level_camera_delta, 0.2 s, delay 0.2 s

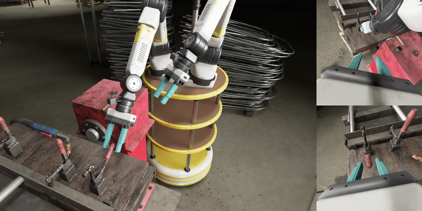R -181 595 570, -28 75 -60, -92 -3 39, 46. L 10 474 740, -55 77 -31, -49 0 87, 50. Camera 1517, 0 57 82, 100 0 0

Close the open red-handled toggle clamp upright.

R499502497500500500471 L500500500500500500500
